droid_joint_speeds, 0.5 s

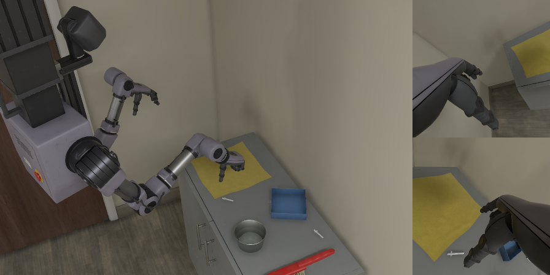R joints 21 -12 91 -12 -75 0, 592 -193 134, 0 0 -100, 100 0 0, 72, tips 15 -12 123, 26 105 125, 5 44 75, -11 40 66, -27 37 60. L joints 24 -2 122 -2 -109 -1, 508 262 282, 0 0 -100, -100 0 0, 96, tips 15 12 123, 26 -105 124, 5 -106 125, -16 -106 122, -40 -102 103. Torso joints 568. Base. Camera -343 -1252 1453, 48 62 -62, 75 -66 -7

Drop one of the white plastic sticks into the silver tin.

[-0.13, 0.35, 0.13, 0.90, -0.10, -0.84, 0.40, 0.000, 0.021, 0.003, -0.002, -0.020, 0.003, 0.000, 0.000, 0.000, 0.000, 0.000, 0.000, 0.000, 0.000, 0.000, 0.00, 0.00, 0.00, 0.00, 0.00, 0.00, 0.00, 0.000, 0.000, 0.000, 0.000, 0.000, 0.000, 0.000, 0.000, 0.000, 0.000, 0.000, 0.000, 0.000, 0.000, 0.000, 0.000, 0.000, 0.001, 0.001]
